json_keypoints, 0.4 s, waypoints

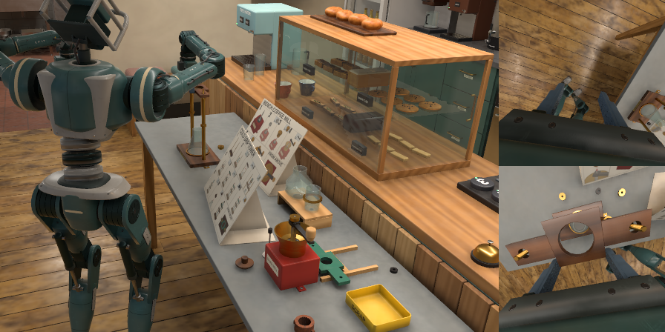R 574 -188 326, -1 0 -100, -85 -52 1, 83. L 441 282 337, 1 1 -100, 62 -79 0, 65. Base. Camera -1574 -834 982, 90 16 -42, 18 -98 3
{"right": {"points": [575.1, -187.3, 446.1, 618.1, -160.6, 325.7, 530.2, -214.6, 326.5]}, "left": {"points": [440.3, 281.6, 457.1, 467.5, 249.2, 337.1, 415.2, 315.7, 337.1]}, "base": [0.0, 0.0, 0.000]}

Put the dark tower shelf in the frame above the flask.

{"right": {"points": [574.5, -187.2, 434.1, 613.1, -163.2, 313.9, 535.2, -212.0, 314.3]}, "left": {"points": [441.5, 281.1, 457.1, 466.9, 248.7, 336.7, 415.2, 315.5, 337.4]}, "base": [-0.1, 0.0, 0.000]}
